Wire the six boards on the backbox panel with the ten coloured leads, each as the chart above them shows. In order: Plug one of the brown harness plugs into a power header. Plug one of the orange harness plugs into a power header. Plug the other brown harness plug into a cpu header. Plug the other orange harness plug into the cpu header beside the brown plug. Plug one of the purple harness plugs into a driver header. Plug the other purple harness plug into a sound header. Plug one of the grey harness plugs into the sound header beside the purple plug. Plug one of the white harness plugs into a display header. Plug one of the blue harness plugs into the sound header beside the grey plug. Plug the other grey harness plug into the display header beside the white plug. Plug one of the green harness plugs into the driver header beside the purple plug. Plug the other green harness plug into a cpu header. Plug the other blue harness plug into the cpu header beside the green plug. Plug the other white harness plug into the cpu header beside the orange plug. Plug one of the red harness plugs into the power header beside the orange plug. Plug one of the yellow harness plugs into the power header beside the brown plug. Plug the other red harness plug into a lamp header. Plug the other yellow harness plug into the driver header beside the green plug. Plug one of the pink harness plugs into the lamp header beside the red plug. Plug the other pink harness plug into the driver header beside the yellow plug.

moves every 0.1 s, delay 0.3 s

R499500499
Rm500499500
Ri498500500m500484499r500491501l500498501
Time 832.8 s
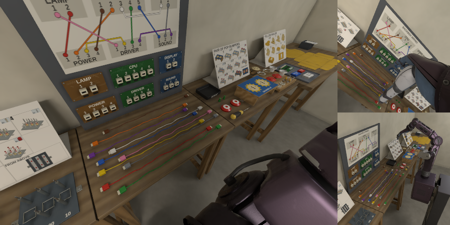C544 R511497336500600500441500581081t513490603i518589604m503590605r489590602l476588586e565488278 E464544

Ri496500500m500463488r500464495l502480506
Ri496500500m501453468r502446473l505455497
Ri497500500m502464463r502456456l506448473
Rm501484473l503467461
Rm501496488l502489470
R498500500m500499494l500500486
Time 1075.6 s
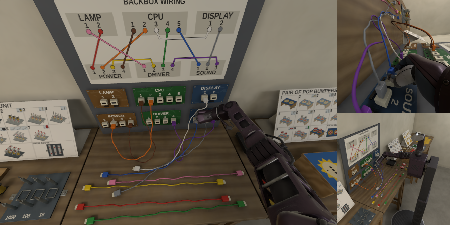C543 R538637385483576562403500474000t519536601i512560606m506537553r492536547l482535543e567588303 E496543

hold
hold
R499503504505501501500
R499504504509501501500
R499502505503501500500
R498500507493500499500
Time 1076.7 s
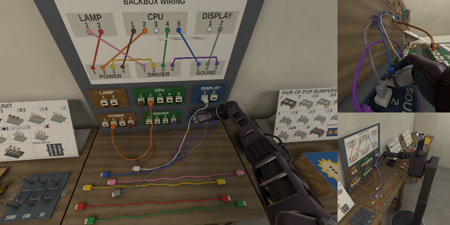C543 R538637386484580557404499473000t520537601i512561606m506537553r492536547l482535543e564586306 E496543

R499505504512501501500e512511488
R498502505503501500500
R498500507494501500500
R498500507493501500500
R498500506
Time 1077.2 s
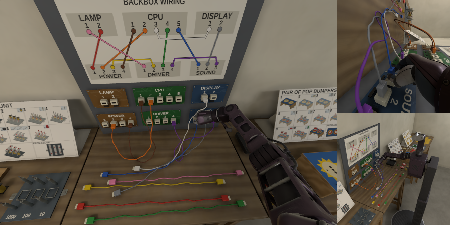C543 R538637386483572567404503473000t520537601i512561606m506537553r492536547l482535543e569589302 E496543

hold
hold
R498503505506501500500
R498504504509501501500
R498502505502501501500
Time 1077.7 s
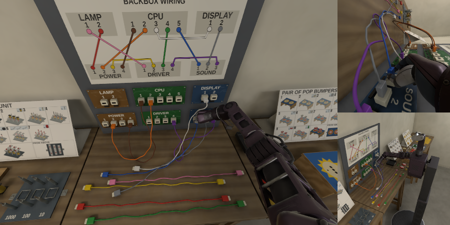C543 R538637386483576563404501473000t520537601i512561606m506537553r492536547l482535543e566587304 E496543

R498500507493501500500
R497497508489501499500
R497497508490502499500
R498499506498502500500
R498502505507501500500
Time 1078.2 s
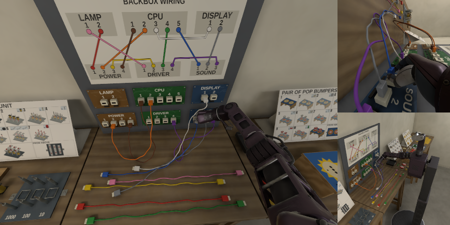C543 R538637386483579559404500473000t521537601i512561606m506537553r492536547l482535543e565586305 E496543

R498505504512501501500
R498505504512501501500
R497503506503501500500
R497500507494501500500
R497499507494502500500
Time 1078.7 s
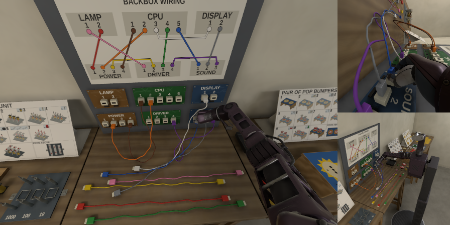C543 R538637387483572568404503473000t520537601i512561606m506537553r492536547l482535543e568589302 E496543

R497500507
R497500506500501500500
hold
hold
R497503505505502501500
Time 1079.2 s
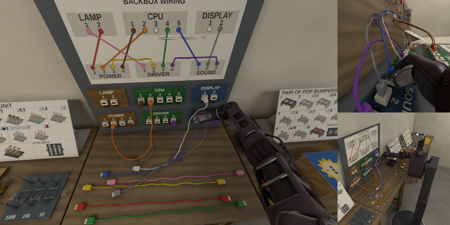C543 R538637387483576563404501473000t521537601i512561606m506537553r492536547l482535543e566587304 E496543

R497504504509502501500
R498502505503501500500
R497499507493501499500
R497498508488501499500
R497497508489501500500
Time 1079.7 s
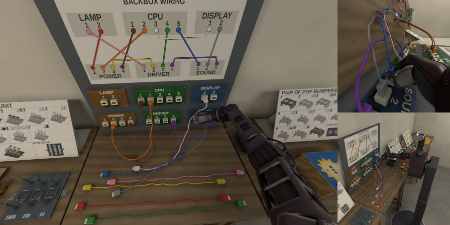C543 R538637387483572567404502473000t520537601i512561606m506537553r492536547l482535543e567589302 E496543

R497499507498501500500
R497502505508502501500
R498504504513502501500
R498505504512501501500
R497502506503501500500
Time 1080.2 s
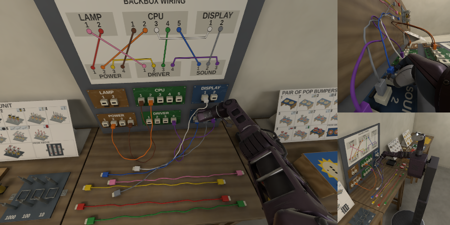C543 R538637387484577561404501473000t521537601i512561606m506537553r492536547l482535543e564586306 E496543

R497500507494501500500
R497500508493501500500
hold
hold
hold
